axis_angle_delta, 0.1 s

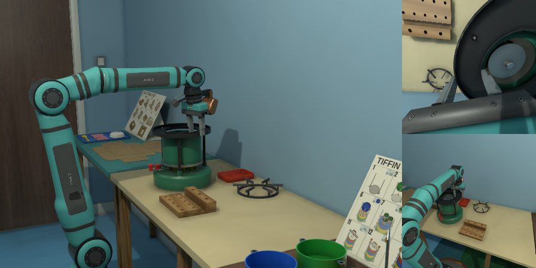R 511 -119 240, 10 1 -99, 2 100 1, 55. Camera -799 -1504 614, 68 71 -20, 72 -70 -2

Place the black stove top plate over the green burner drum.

position: 0.0 0.0 0.0; rotation: 0.44 -0.90 -0.07 0.3; gripper: 4.5
